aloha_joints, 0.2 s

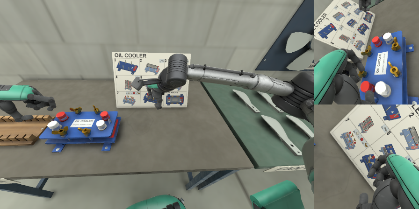R joints 93 54 -82 126 58 -78 64, 471 -108 983, 0 0 -100, 99 17 0, 21, tips 17 22 106, 17 72 107, 7 43 74, -10 40 66, -22 39 60. L joints 43 61 -15 96 106 -88 -49, 476 292 1005, 1 -16 -99, -30 94 -15, 27, tips 16 -18 107, 16 -76 108, 7 -43 74, -10 -40 66, -22 -39 60. Torso joints 240. Base. Head -15 36. Camera 141 -23 1297, 70 -21 -68, -26 -97 3
[0.757, 1.066, -0.269, 1.681, 1.853, -1.543, -0.856, 0.28, 0.016, -0.018, 0.107, 0.016, -0.076, 0.108, 0.007, -0.043, 0.074, -0.010, -0.040, 0.066, -0.022, -0.039, 0.060, 1.629, 0.951, -1.430, 2.207, 1.009, -1.361, 1.119, 0.22, 0.017, 0.022, 0.106, 0.017, 0.072, 0.107, 0.007, 0.043, 0.074, -0.010, 0.040, 0.066, -0.022, 0.039, 0.060, 0.240, 0.000, 0.000, 0.000, -0.263, 0.629]

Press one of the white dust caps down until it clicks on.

[0.757, 1.067, -0.268, 1.681, 1.854, -1.543, -0.855, 0.24, 0.049, -0.039, 0.108, 0.017, -0.101, 0.115, 0.005, -0.053, 0.100, -0.010, -0.042, 0.081, -0.021, -0.038, 0.064, 1.629, 0.951, -1.430, 2.207, 1.009, -1.361, 1.120, 0.22, 0.017, 0.021, 0.106, 0.017, 0.073, 0.107, 0.007, 0.043, 0.074, -0.010, 0.040, 0.066, -0.021, 0.039, 0.060, 0.240, 0.000, 0.000, 0.000, -0.263, 0.629]
